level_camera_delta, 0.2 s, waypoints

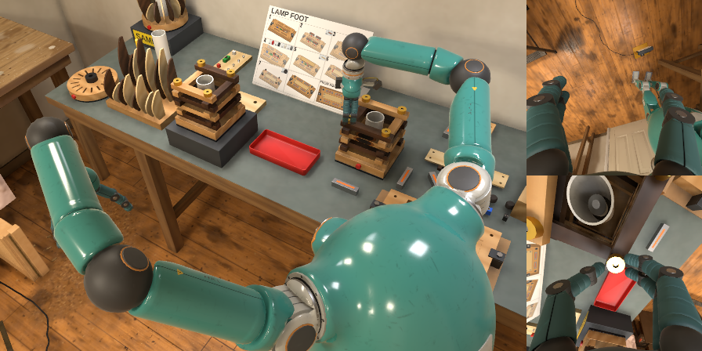R 211 924 1114, 0 100 0, -11 0 -99, 27, tips 0 -22 145, 12 22 146, -12 23 147. L -392 754 601, 0 100 1, 84 -1 54, 126, tips 0 75 145, 12 -74 147, -12 -74 147. Base. Camera 1112, -4 73 69, 100 5 0

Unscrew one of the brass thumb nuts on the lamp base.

R501500500500559499502t500498500i500501501m500500499 L500500500 B500500500
